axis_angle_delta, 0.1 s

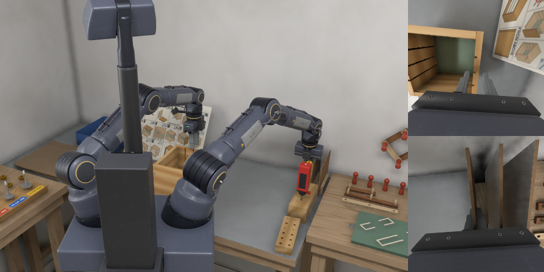R 520 -639 82, 13 -6 -99, -42 -91 0, 4. L 555 -148 176, -1 0 -100, 92 -40 -1, 30. Base. Camera -1112 -225 1019, 90 2 -43, 2 -100 0

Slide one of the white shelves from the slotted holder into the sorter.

right position: 0.0 0.0 1.4; gripper: 0.0
left position: 0.5 1.6 0.6
base: 0.0 0.0 0.0
